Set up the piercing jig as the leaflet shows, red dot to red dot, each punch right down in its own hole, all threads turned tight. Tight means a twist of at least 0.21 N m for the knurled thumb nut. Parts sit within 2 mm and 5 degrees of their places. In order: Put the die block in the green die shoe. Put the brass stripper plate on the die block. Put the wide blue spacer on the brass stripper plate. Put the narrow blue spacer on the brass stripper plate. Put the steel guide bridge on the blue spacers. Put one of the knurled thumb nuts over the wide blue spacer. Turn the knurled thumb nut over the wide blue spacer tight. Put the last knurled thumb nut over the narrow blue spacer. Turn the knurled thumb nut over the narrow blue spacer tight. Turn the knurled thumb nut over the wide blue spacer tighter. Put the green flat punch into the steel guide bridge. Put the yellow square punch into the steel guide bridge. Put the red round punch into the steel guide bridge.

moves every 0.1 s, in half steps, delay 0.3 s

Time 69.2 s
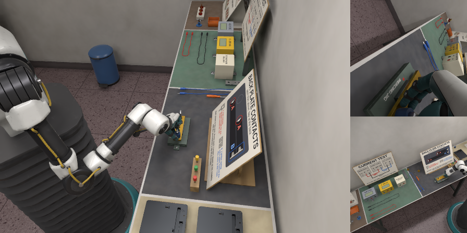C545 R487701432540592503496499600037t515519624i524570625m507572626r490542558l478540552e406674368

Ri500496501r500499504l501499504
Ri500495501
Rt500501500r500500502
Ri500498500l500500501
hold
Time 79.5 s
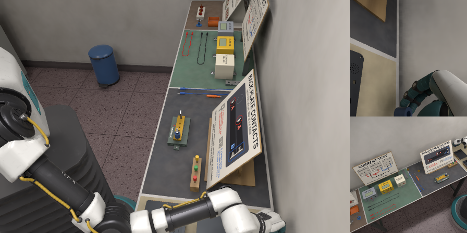C545 R557703325529592472569500572015t516531624i523562625m507560626r490541558l479540553e449654317

hold
R498466501r499501499l500501499
R496436502
R487414510502498499500
R475412522504494498500t499510497i500495498m499493497
R460424543508486498500t499511497r500501500
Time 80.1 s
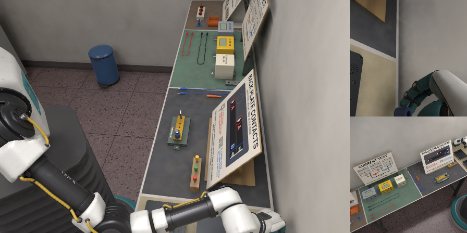C545 R558699325529592472569500572015t516531624i523562625m507560626r490542556l478542551e449653315

R444442559513480499500t500512496i500494498m500492496
R431460574515476500500t500514496m500492496
R423468582517474499500
R420474585515474500500
R419474588513474500500t501514496
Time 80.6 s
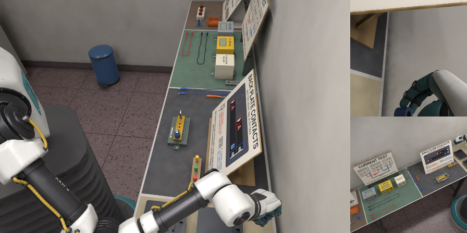C545 R548681335533593482561494579014t515531624i524561625m506559625r490543556l478542551e442650302

R422474589513474500500
R422474589510476502500
R422474589506476504500
R422474589504478505500
R426474587503478503500
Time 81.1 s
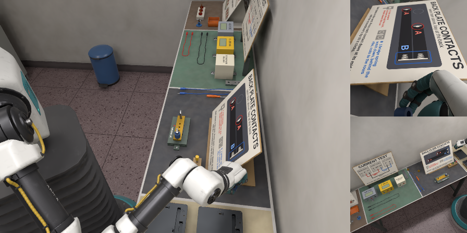C545 R528675358536593501541483589014t515531624i524560625m506559625r490543556l478542551e435651297

R427474586502480504500
R439478572502484504500
R455484551501488502500
R477490526
hold
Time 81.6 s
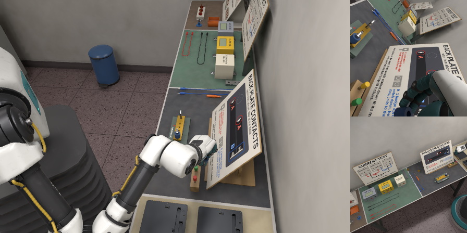C545 R509669381532594510524482595014t515531624i524560625m506559625r490543556l478542551e431664315

R498498501501498502500
hold
hold
R499496503
hold
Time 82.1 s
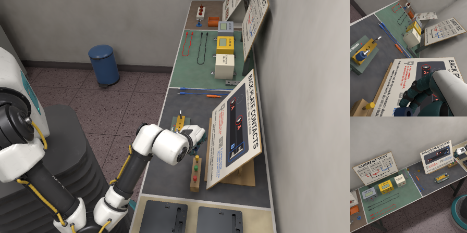C545 R504667385531594512520481596014t515531624i524560625m506559625r490543556l478542551e430666318

R500498504
hold
hold
hold
B501503500
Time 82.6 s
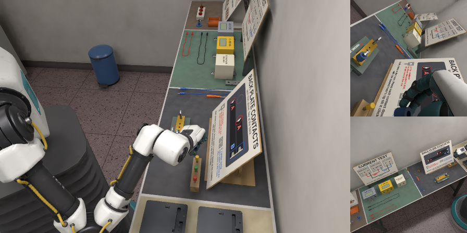C545 R505668386531594512520481596014t515531624i524560625m506559625r490543556l478542551e430666319

B503510500
B506521500
B509533499
B513543499
R499496512 B515551500
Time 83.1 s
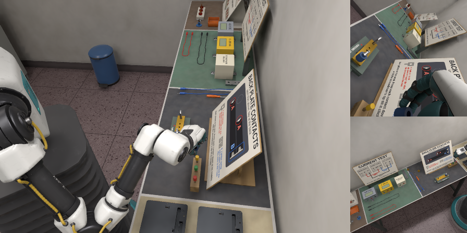C545 R504668388531594512520481596014t515531624i524560625m506559625r490543556l478542551e429666324

B517557500
B518562499
B518563499
B518563499
B518561499
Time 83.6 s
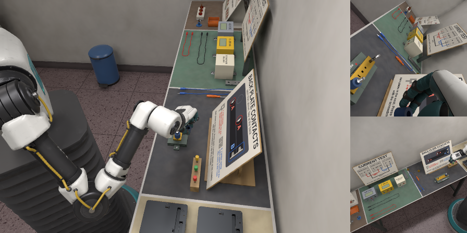C545 R499667415531594512520481596014t515531624i524560625m506559625r490543556l478542551e424666352

B517557499
B515550499
B512542500
B509532500
B506521500
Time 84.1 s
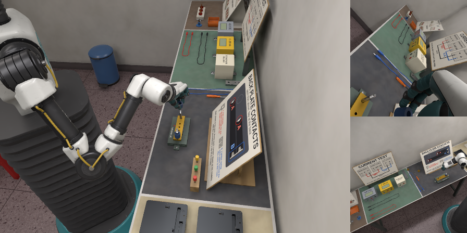C545 R492667448531594512521482596014t515531624i524560625m506559625r490543556l478542551e417666383

B503510500
R500498496500500500500
hold
hold
hold
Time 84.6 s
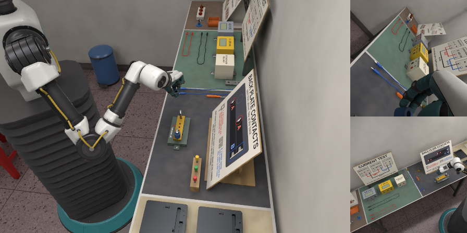C545 R489667461531594511521482596014t515531624i524560625m506559625r490543556l478542551e415666393

hold
Rt502514496i498495498m499491496
hold
Rt501512497i498495499m500492497
Rt500510497i499497499m500494497
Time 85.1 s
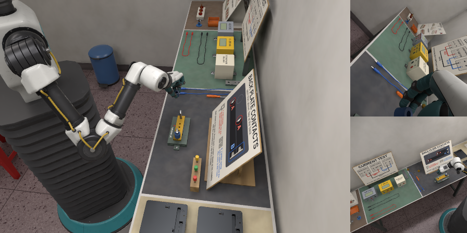C545 R489668460531594511521482596014t515531624i524560625m506559625r490543556l478542551e415666394

hold
R499504503497498499500t499510497
R504524503491496495500
R507548501485492492500
R511570499477488489500
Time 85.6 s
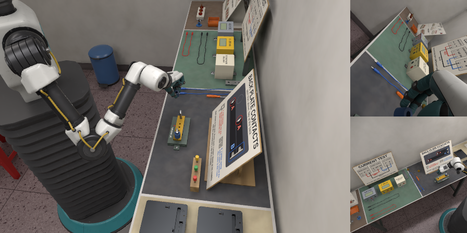C545 R490668460531594511520482596014t516530624i523561625m506558625r490543556l478542551e415666395

R511576499476488487500
R507562501482492491500t499511497i500496499
R503540501491496495500t499513496i500495499m500493497
hold
R497502499
